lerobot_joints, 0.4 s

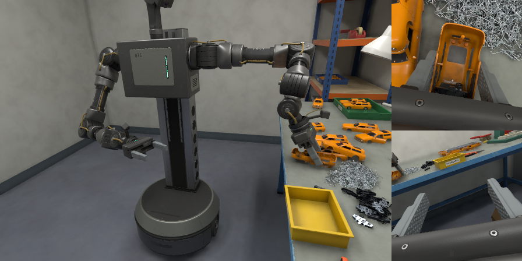R joints 28 13 -65 100 -5 -6 -149, 466 153 66, 37 93 3, 93 -38 0, 84. L joints 95 95 -114 109 -71 -40 -2, 310 713 24, 13 53 -83, 97 -25 -1, 55. Torso joints 630. Camera 1103 530 424, -88 -30 -36, -30 95 -5
{"right_j1.pos": 27.7, "right_j2.pos": 13.3, "right_j3.pos": -64.6, "right_j4.pos": 99.8, "right_j5.pos": -5.0, "right_j6.pos": -5.6, "right_j7.pos": -148.7, "right_grip.pos": 76, "left_j1.pos": 94.6, "left_j2.pos": 95.4, "left_j3.pos": -114.2, "left_j4.pos": 109.4, "left_j5.pos": -71.0, "left_j6.pos": -40.2, "left_j7.pos": -1.9, "left_grip.pos": 50, "t1.pos": 629.7}

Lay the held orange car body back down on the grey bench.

{"right_j1.pos": 27.7, "right_j2.pos": 13.4, "right_j3.pos": -64.6, "right_j4.pos": 99.8, "right_j5.pos": -5.0, "right_j6.pos": -5.7, "right_j7.pos": -148.7, "right_grip.pos": 76, "left_j1.pos": 94.6, "left_j2.pos": 95.4, "left_j3.pos": -114.2, "left_j4.pos": 109.4, "left_j5.pos": -71.0, "left_j6.pos": -40.2, "left_j7.pos": -1.9, "left_grip.pos": 66, "t1.pos": 629.7}
